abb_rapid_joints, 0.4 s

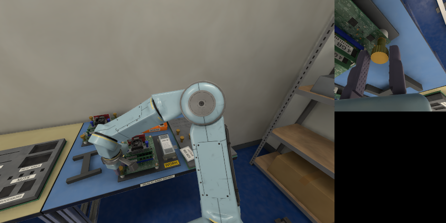R joints 10 27 68 115 -49 68 -10, 368 274 46, 0 0 -100, -90 44 0, 29. Torso joints 387. Camera 26 160 527, 81 -23 -53, -28 -96 0
MoveAbsJ [9.7,27.2,67.6,115.0,-48.7,67.7,-10.0], vmax, fine, tool0;
g_MoveTo 29.5;
Set_torso [386.6];

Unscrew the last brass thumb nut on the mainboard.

MoveAbsJ [1.8,23.9,55.8,112.6,-41.8,65.4,35.0], vmax, fine, tool0;
